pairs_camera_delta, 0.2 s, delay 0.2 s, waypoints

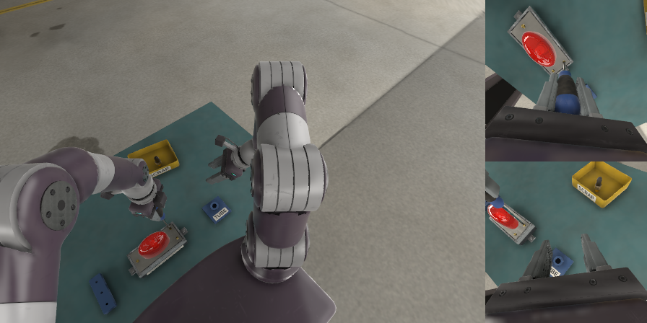R -102 38 799, -73 36 58, 5 -82 57, 50. L -254 148 706, -4 55 84, 14 -83 55, 30. Base. Camera 854, 0 -58 -82

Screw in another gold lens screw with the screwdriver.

R: position x=+0 y=+0 z=+0 | L: position x=+0 y=+3 z=-2 rotation rx=+0.4 ry=-30.3 rz=-42.7 grip=-9 | base forward=+0 left=+0 turn_left=+0.0
